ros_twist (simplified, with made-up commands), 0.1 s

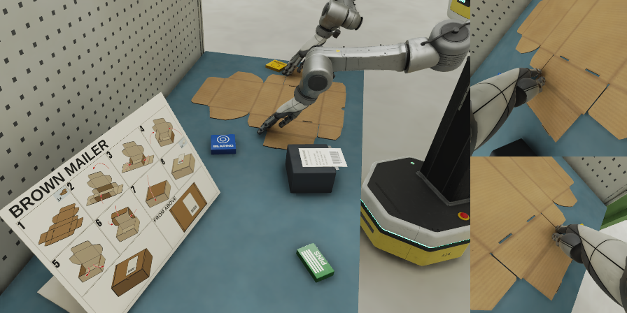R 585 -195 873, -27 10 -96, 90 -33 -29, 38, tips 30 105 101, 29 151 109, 5 166 110, -19 157 105. L 812 193 871, -19 21 -96, -64 71 29, 38, tips 30 -104 101, 28 -152 108, 5 -166 110, -19 -156 105. Base. Camera 1214 1033 1540, -19 -75 -63, -97 24 0

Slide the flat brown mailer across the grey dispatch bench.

right_twist: {linear: {x: -0.002, y: 0.002, z: -0.008}, angular: {x: 0.00, y: 0.00, z: 0.00}}
right_gripper: {position: 0.037}
right_thumb: {thumb_x: 0.000, thumb_y: 0.000, thumb_z: 0.000}
right_index: {index_x: 0.000, index_y: 0.000, index_z: 0.000}
right_middle: {middle_x: 0.000, middle_y: 0.000, middle_z: 0.000}
right_ring: {ring_x: 0.000, ring_y: 0.000, ring_z: 0.000}
left_twist: {linear: {x: 0.001, y: 0.000, z: -0.010}, angular: {x: 0.00, y: 0.00, z: 0.00}}
left_gripper: {position: 0.038}
left_thumb: {thumb_x: 0.000, thumb_y: 0.000, thumb_z: 0.000}
left_index: {index_x: 0.000, index_y: 0.000, index_z: 0.000}
left_middle: {middle_x: 0.000, middle_y: 0.000, middle_z: 0.000}
left_ring: {ring_x: 0.000, ring_y: 0.000, ring_z: 0.000}
cmd_vel: {linear: {x: 0.000, y: 0.000}, angular: {z: 0.00}}
